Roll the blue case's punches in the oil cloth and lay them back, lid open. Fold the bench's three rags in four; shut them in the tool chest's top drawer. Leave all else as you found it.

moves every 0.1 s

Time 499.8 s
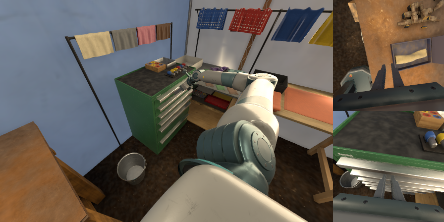C542 R517633455449577539561500579018e600563362 L339595186483598513423479560020e388551104 E448542

R497499502
R496499502
R496499502
R497499502
R496499502
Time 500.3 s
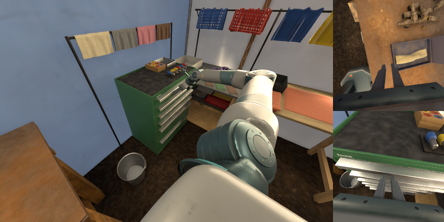C542 R516633456449577539561500579017e598560363 L339595186483598513423479560020e388551104 E448542

R495499503
R494499504e493493507
R493499505e493491506
R500500500500500500500e500501499
R500499500e502504498
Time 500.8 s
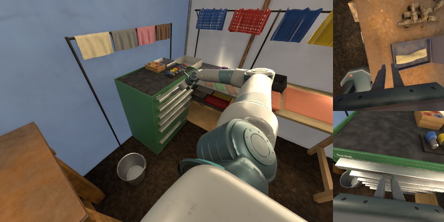C542 R515634457450577539561500579017e597559365 L339595186483598513423479560020e387551105 E448542

R500499500501500501500e503504498
Re501501499
hold
hold
R502496495500500500540 L502499498500500500540
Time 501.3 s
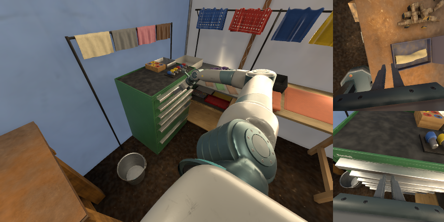C542 R516633456450577539561500579017e598560364 L339595186483598513423479560020e387551104 E448542

R507492488500500500540 L503498497500500500540
R514487478499500498540 L505497495500500500540
R519482468498500497533 L507495493500500500530
R519477462496500495500 L508495492
R516475459495500494500 L507495492
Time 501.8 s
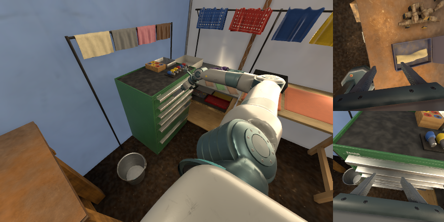C542 R520630450451578538561500579090e606564357 L341594184483598513423479560090e389552103 E448542

R512474457494500493500 L505496492499500499500
R509474456493500492500 L504496493
R508473455493500491500 L504496494499500498500
R507473454493499491500 L505496494
R507473454493499491500 L506496493499500499500
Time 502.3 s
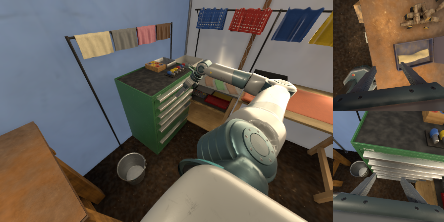C542 R524620434459585532561500579090e611565351 L342592182485598512422481560090e390552102 E448542

R506473454493500491500 L506496493499500499500
R503474454492500491500 L505496493499500499500
R500475453492500490500 L504496493499500499500
R495476453492500491500 L503497493499500498500
R491477453492500491500e491493511 L504497494
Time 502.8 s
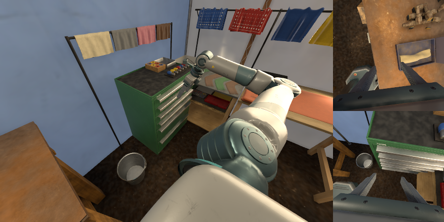C542 R525610417470592524561499579090e612563350 L344591180486598511422482560090e391552101 E448542

R488477454492500491500e486493516 L504497494499500498500
R488478455493499491500 L504497494498500498500
R489481461494499492500 L503497494
R491484468495499494500
R495489479496500496500 L502498497
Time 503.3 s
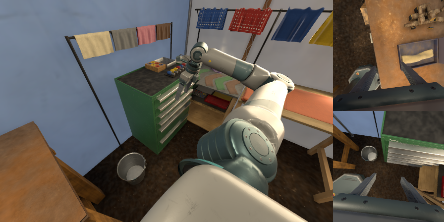C542 R521601399481597515561499579090e608561355 L345590178489599509422486560090e391552102 E448542

hold
hold
R500499498
hold
hold
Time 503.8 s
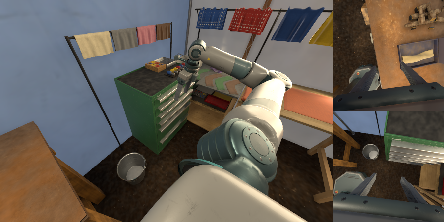C542 R520600396483598513561500579090e606560357 L346590177489599509422486560090e391552101 E448542

hold
hold
L500499499
R502499499 L500500499
hold
L500500499
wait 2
E506499
E525498
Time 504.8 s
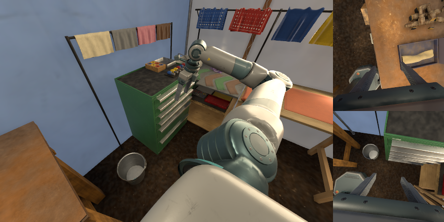C542 R520600396483598513561500579090e607560356 L345590177489599509422486560090e391552101 E448542

L501499499 E553495
E585493
E616491
E640489
E657487
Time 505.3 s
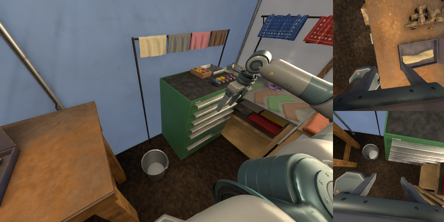C540 R590601370490598519589500546090e651560298 L338591248493599513455486588090e346553160 E473540

E665487
E663487
E652488
E633489
E606491
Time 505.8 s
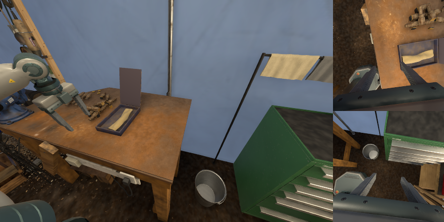C536 R665602258507598520594500466090e653562164 L403592359505599513534486593090e345555293 E521536

E572494
hold
hold
hold
hold
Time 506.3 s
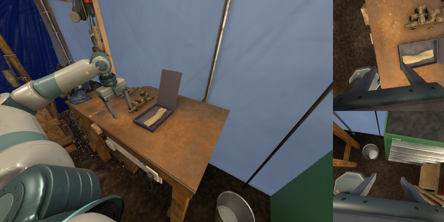C535 R667603216512598518583500444090e632562128 L439592378508599512556486582090e365555329 E535535

hold
hold
hold
hold
hold
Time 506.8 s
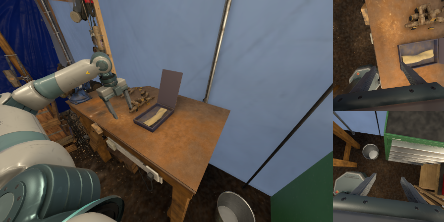C535 R667603216512598518582500443090e632562127 L439592379508599512556486582090e366555329 E535535

hold
hold
hold
hold
hold
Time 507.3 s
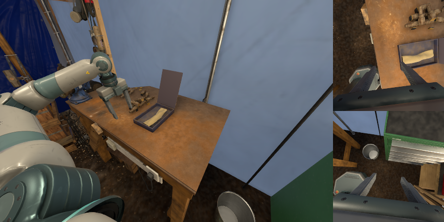C535 R667603216512598518582500443090e632562127 L439592379508599512556486582090e366555329 E535535

done
